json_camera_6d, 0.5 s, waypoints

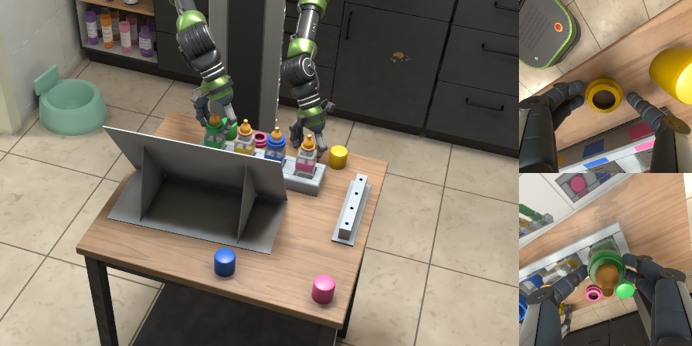R -116 -128 1872, -8 75 66, -79 -45 42, 43, tips 0 -30 145, 12 30 147, -12 30 147. L 134 -66 1978, -4 74 67, 59 56 -58, 58, tips 0 38 146, 12 -37 147, -12 -37 146. Base. Camera 1299, 4 -74 -68
{"right": {"position": [-0.116, -0.128, 1.872], "rotation": [-0.609, 0.488, -0.625, -0.790, -0.449, 0.418], "gripper": 0.043, "thumb": [0.000, -0.030, 0.145], "index": [0.012, 0.030, 0.147], "middle": [-0.012, 0.030, 0.147]}, "left": {"position": [0.134, -0.066, 1.978], "rotation": [0.806, -0.374, 0.459, 0.590, 0.564, -0.578], "gripper": 0.058, "thumb": [0.000, 0.038, 0.146], "index": [0.012, -0.037, 0.147], "middle": [-0.012, -0.037, 0.146]}, "base": [0.000, 0.000, 0.000]}

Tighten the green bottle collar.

{"right": {"position": [-0.116, -0.128, 1.871], "rotation": [-0.620, 0.482, -0.619, -0.781, -0.455, 0.428], "gripper": 0.060, "thumb": [0.000, -0.040, 0.145], "index": [0.012, 0.038, 0.147], "middle": [-0.012, 0.038, 0.147]}, "left": {"position": [0.135, -0.065, 1.978], "rotation": [0.806, -0.374, 0.459, 0.590, 0.564, -0.578], "gripper": 0.041, "thumb": [0.000, 0.029, 0.146], "index": [0.012, -0.028, 0.147], "middle": [-0.012, -0.028, 0.146]}, "base": [0.000, 0.000, 0.000]}
